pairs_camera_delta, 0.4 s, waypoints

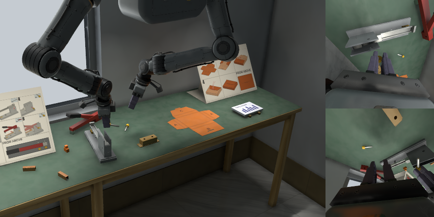R -143 -18 1815, -39 80 46, -5 48 -88, 22. L -246 64 1700, 0 73 68, -7 -68 73, 14. Base. Camera 970, 4 -89 -45

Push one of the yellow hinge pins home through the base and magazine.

R: position x=-32 y=+81 z=-76 rotation rx=-0.9 ry=-14.6 rz=-6.7 | L: position x=-66 y=+27 z=-79 rotation rx=+3.2 ry=-13.3 rz=-6.9 grip=-14 | base forward=+0 left=+0 turn_left=+0.0
